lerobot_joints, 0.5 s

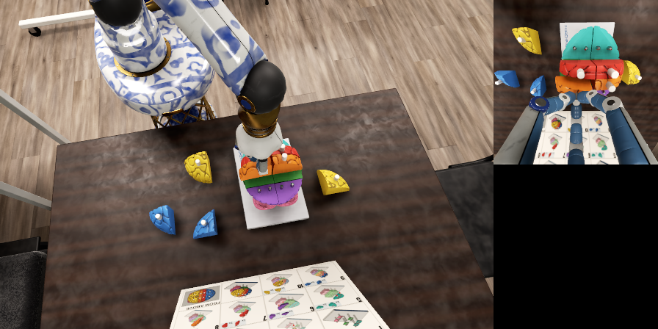R joints -13 29 20 103 -13 50 -15, 464 215 980, 0 -1 -100, 59 81 0, 7, tips 0 -9 146, 9 6 146, -12 8 146. Torso joints 573. Base. Camera 709 138 1566, -38 8 -92, 27 96 -3
{"j1.pos": -12.9, "j2.pos": 28.8, "j3.pos": 19.7, "j4.pos": 103.0, "j5.pos": -12.7, "j6.pos": 50.2, "j7.pos": -15.3, "grip.pos": 5, "thumb_x.pos": 0.0, "thumb_y.pos": -9.1, "thumb_z.pos": 145.9, "index_x.pos": 8.9, "index_y.pos": 6.0, "index_z.pos": 145.7, "middle_x.pos": -11.6, "middle_y.pos": 8.0, "middle_z.pos": 146.4, "t1.pos": 572.8, "forward.pos": 0.0, "left.pos": 0.0, "turn_left.pos": 0.0}

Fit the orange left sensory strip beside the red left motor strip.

{"j1.pos": -15.9, "j2.pos": 29.2, "j3.pos": 18.6, "j4.pos": 104.5, "j5.pos": -14.9, "j6.pos": 48.3, "j7.pos": -11.2, "grip.pos": 0, "thumb_x.pos": 0.0, "thumb_y.pos": 6.3, "thumb_z.pos": 137.1, "index_x.pos": -8.9, "index_y.pos": -1.3, "index_z.pos": 134.7, "middle_x.pos": 9.5, "middle_y.pos": -5.9, "middle_z.pos": 131.4, "t1.pos": 572.9, "forward.pos": 0.0, "left.pos": -0.2, "turn_left.pos": 0.0}
